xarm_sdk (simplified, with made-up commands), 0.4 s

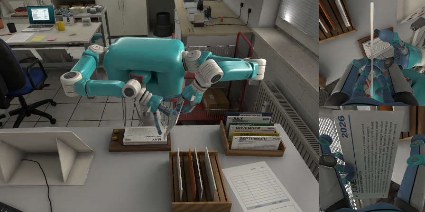R 418 216 959, 8 86 -50, -74 -29 -61, 126, tips 0 -95 108, 95 0 109, 0 95 109, -95 0 109. L 422 246 1000, -4 -50 -86, 66 -67 36, 4, tips 0 9 122, 8 0 122, 0 -8 123, -10 0 122. Base. Camera 1230 325 1583, -80 -17 -57, -19 98 -2
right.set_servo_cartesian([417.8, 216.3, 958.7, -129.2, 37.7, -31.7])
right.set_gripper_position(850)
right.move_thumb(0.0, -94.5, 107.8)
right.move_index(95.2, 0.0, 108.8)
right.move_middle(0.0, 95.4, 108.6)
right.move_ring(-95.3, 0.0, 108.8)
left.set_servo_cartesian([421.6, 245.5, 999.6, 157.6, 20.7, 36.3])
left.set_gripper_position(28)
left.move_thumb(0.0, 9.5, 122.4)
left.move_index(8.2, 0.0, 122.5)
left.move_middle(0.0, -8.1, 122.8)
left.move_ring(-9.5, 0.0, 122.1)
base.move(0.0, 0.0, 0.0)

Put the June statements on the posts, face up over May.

right.set_servo_cartesian([420.0, 231.8, 951.6, -127.3, 38.4, -30.0])
right.move_thumb(0.0, -78.2, 120.5)
right.move_index(81.3, 0.0, 118.1)
right.move_middle(0.0, 78.4, 120.2)
right.move_ring(-81.3, 0.0, 118.1)
left.set_servo_cartesian([421.7, 245.6, 999.8, 157.6, 20.7, 36.4])
left.set_gripper_position(0)
left.move_thumb(0.0, 0.5, 116.9)
left.move_index(-3.8, 2.0, 115.5)
left.move_middle(-1.0, 4.9, 115.6)
left.move_ring(2.5, 2.0, 115.1)
